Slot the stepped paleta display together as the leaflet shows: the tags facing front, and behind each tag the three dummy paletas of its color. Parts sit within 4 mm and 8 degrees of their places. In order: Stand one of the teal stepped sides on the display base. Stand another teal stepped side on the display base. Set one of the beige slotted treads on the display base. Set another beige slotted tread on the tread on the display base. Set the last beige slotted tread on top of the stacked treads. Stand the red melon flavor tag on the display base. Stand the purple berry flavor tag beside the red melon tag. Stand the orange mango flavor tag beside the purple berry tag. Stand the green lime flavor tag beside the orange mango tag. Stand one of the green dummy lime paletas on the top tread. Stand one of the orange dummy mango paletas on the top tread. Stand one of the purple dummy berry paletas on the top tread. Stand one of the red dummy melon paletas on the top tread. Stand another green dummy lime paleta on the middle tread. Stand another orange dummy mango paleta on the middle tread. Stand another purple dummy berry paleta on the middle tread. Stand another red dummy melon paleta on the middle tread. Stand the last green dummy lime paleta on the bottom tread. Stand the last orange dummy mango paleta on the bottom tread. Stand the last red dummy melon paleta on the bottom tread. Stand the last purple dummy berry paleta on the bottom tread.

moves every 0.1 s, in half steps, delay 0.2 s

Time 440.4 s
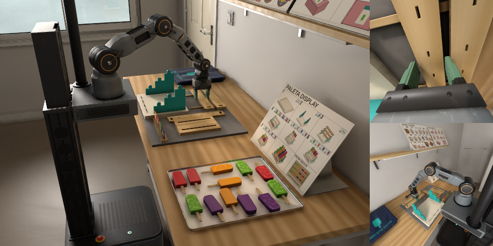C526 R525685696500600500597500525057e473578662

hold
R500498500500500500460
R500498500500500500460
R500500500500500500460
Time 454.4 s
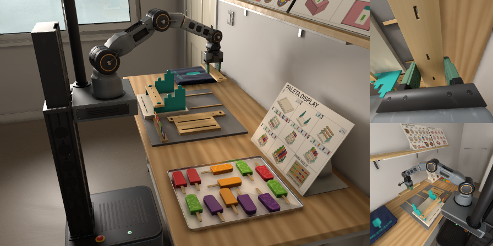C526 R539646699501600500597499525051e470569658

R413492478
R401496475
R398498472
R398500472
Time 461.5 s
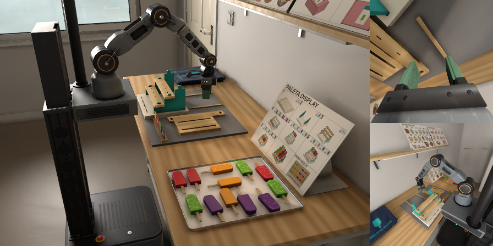C526 R533671666499600500513500599059e472564646

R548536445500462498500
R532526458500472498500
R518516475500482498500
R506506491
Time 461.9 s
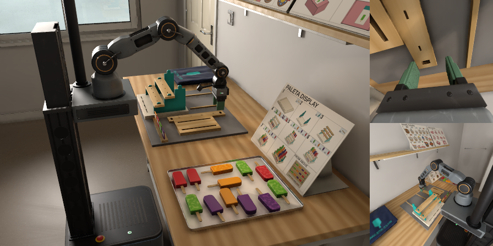C526 R546680653499600500480499598059e482577639

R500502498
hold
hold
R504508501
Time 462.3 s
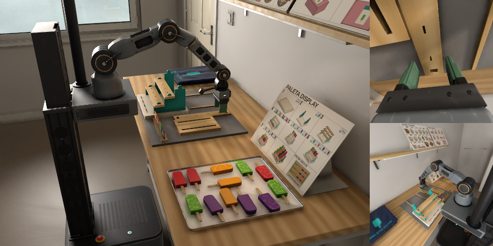C526 R547682650500600501474499597059e483579637

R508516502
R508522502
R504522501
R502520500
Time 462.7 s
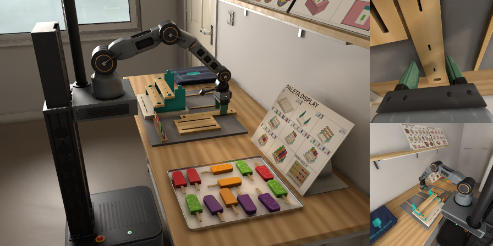C526 R548684651500600500474500597059e484581637

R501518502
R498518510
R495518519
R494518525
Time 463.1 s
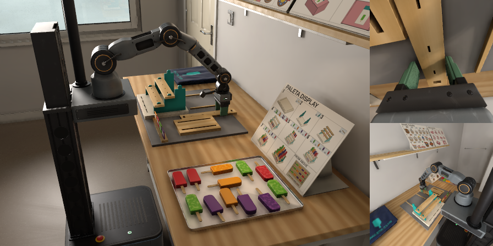C526 R549686651500600501474499597059e485584637

R495508523
R495496521
R495496519
R498490510
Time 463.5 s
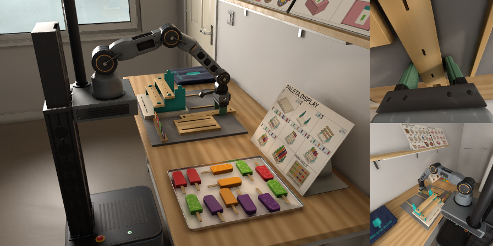C526 R547688656500600501474499597059e485585640

R496480499
R492478492500498500500
R482484490500496500500
R469490485500492500500
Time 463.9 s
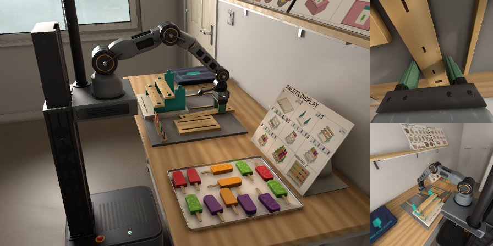C526 R546685657500600500474500597059e484583641

R457492480500488502500
R454492479500486502500
R453494481500488500500
R460496485500490500500
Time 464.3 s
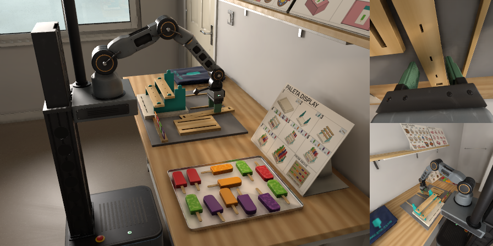C526 R539683654500600500467500594059e481576640

R474496490500492500500
R489498493
hold
R500500500
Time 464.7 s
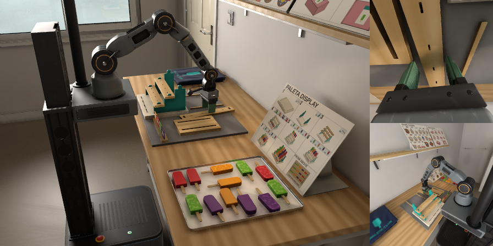C526 R532682651500600500461500592059e478569638

hold
R498500500
R494506499500502500500
R490510498502502500500
R490512500502502500500
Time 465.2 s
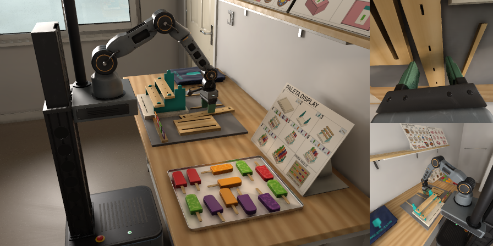C526 R531682651500600500461500592059e478569638

R492512498
R494514499500502500500
R498516500
R500516500
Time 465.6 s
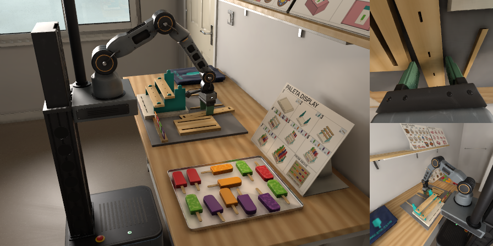C526 R529685650500600501462499593059e478569638

R500514500
hold
R500502500
R500500500500500500460
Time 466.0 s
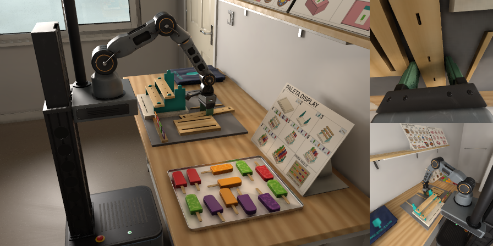C526 R529688650500600501463499593059e479572638

R500500500500500500460
R500500500500500500460
R500500500500500500460
R500500500500500500490
R500500500500500500490
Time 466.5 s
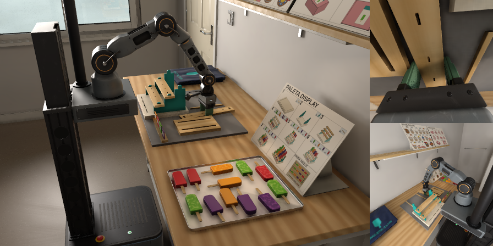C526 R529688650500600501463499593052e480572638

R500500500500500500490
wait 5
R500476500
R500448500
R500420500
R500402500
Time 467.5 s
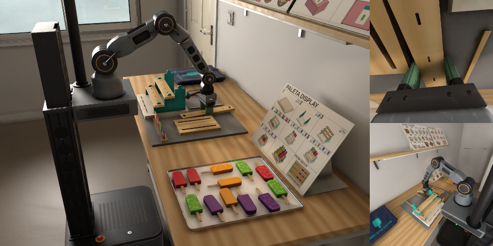C526 R529685650500600501463499593052e479570638

R502386500
R502382500
R498396501500504500500
R493416504500510502500
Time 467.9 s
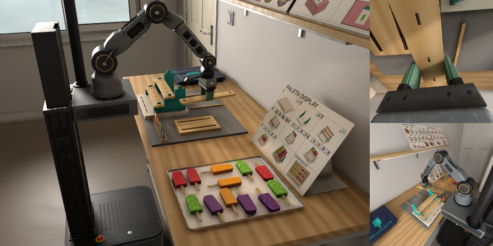C526 R529663650500600501463499593052e470557636

R486440509500518502500
R478460513500528500500
R469476518500540500500
R462486522500548500500
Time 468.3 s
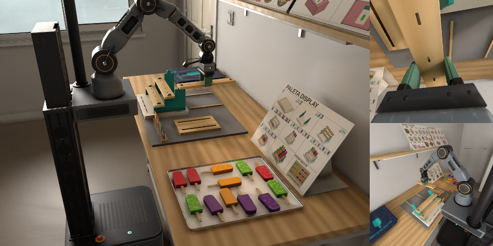C526 R527646652500600501473499596052e461548635

R457492525500554500500
R451496528500560500500
R449498527500560502500
R451498528500560502500
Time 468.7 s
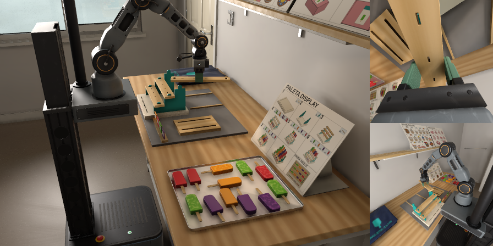C526 R518643657501600501512499599052e455543636

R451496528500562500500
R451496528500562500500
R451498528500562500500
R451498528500562502500
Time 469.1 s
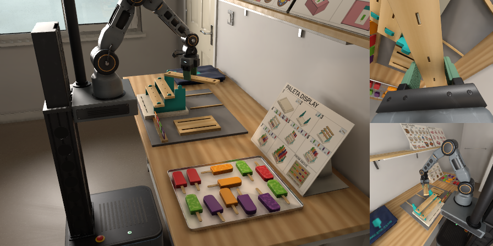C526 R507643663501600501556499583052e448539638

R453498526501560502500
R455498525500554500500
R463502520500546500500
R470510516500538500500
